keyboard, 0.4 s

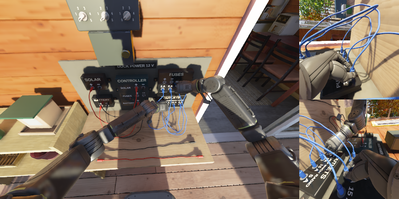R 168 420 479, -4 72 69, -100 0 -5, 1, tips 13 31 104, 13 50 105, 6 38 52, -9 36 47, -18 35 43. L 79 564 474, -4 72 69, -100 0 -6, 2, tips 13 -29 104, 14 -49 106, 6 -38 52, -9 -36 47, -19 -35 42. Base. Camera 655, 0 71 70, 100 0 0

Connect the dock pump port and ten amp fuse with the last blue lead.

R> r1 w4 q3 x1 thumb 1 8 -6 index 2 -7 -5 L> a2 r1 w7 e6 x2 thumb 2 -12 -8 index 3 12 -9
